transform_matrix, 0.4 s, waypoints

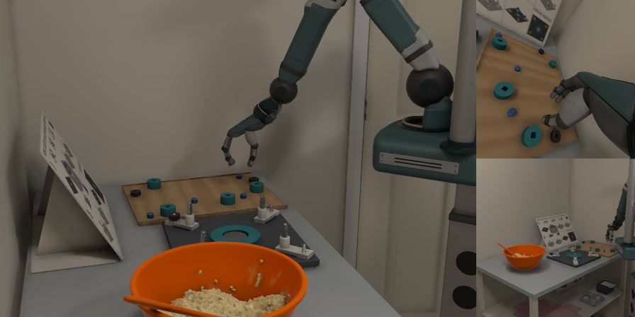R 534 128 98, 0 3 -100, 98 19 1, 38, tips 15 20 124, 24 73 125, 7 73 125. Base. Camera -313 1590 606, 48 -83 -28, -86 -50 0
matrix: -0.185 0.983 0.000 0.534 0.982 0.185 0.034 0.128 0.033 0.006 -0.999 0.098; gripper: 0.038; thumb: 0.015 0.020 0.124; index: 0.024 0.073 0.125; middle: 0.007 0.073 0.125
base: 0.000 0.000 0.000

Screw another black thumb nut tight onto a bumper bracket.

matrix: -0.077 0.997 0.003 0.533 0.997 0.077 -0.001 0.054 -0.001 0.003 -1.000 0.075; gripper: 0.039; index: 0.024 0.074 0.125; middle: 0.007 0.074 0.125
